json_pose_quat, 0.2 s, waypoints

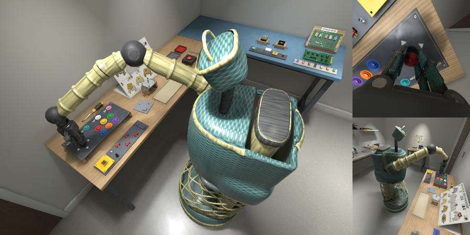R 797 247 108, -1 1 -100, 90 43 0, 30. Base. Camera 28 513 980, 27 -55 -79, -93 -37 -5
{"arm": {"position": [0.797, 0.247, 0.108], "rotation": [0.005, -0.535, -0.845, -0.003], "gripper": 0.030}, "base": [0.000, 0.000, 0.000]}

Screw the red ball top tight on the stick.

{"arm": {"position": [0.798, 0.245, 0.107], "rotation": [0.005, -0.661, -0.751, 0.002], "gripper": 0.000}}
